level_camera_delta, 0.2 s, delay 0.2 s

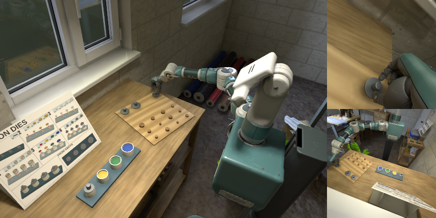R 1 846 1164, 0 100 0, -68 0 73, 14, tips 15 27 125, 15 67 125, 7 43 74, -10 40 66, -22 39 60. Base. Camera 889, 4 65 76, 100 -6 0

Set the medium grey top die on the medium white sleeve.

R500506500500500500489t500506500i500491500m500500500r500500500l500500500 B500500500
